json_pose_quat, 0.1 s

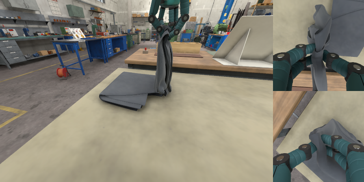R 635 -358 254, 21 -17 -96, -97 -13 -19, 2, tips 0 -8 142, 12 10 145, -12 13 146. L 471 -244 251, 18 -17 -97, 60 80 -3, 2, tips 0 10 143, 12 -9 145, -12 -10 145. Base. Head -22 32. Camera 191 -34 259, 79 -32 -53, -38 -93 0
{"right": {"position": [0.635, -0.358, 0.254], "rotation": [0.008, -0.739, 0.660, -0.135], "gripper": 0.002, "thumb": [0.000, -0.008, 0.142], "index": [0.012, 0.010, 0.145], "middle": [-0.012, 0.013, 0.146]}, "left": {"position": [0.471, -0.244, 0.251], "rotation": [0.112, 0.314, 0.941, -0.055], "gripper": 0.002, "thumb": [0.000, 0.010, 0.143], "index": [0.012, -0.009, 0.145], "middle": [-0.012, -0.010, 0.145]}, "base": [0.000, 0.000, 0.000], "head": [-0.385, 0.558]}

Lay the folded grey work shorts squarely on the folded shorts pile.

{"right": {"position": [0.644, -0.347, 0.238], "rotation": [0.010, -0.737, 0.661, -0.141], "gripper": 0.000, "thumb": [0.000, 0.014, 0.130], "index": [0.012, -0.010, 0.135], "middle": [-0.012, -0.010, 0.135]}, "left": {"position": [0.480, -0.232, 0.236], "rotation": [0.110, 0.311, 0.942, -0.054], "gripper": 0.000, "thumb": [0.000, -0.014, 0.129], "index": [0.012, 0.009, 0.136], "middle": [-0.012, 0.010, 0.135]}}
